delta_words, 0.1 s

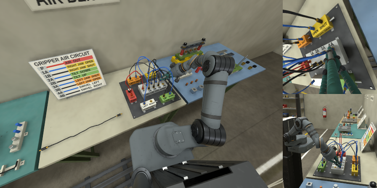R 189 621 607, -55 79 27, 72 28 64, 11. Base. Head -13 55. Camera 714, 0 82 57, 100 0 0

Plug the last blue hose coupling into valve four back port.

R up 3 near 1 tipaway 0 close 11 B500500500
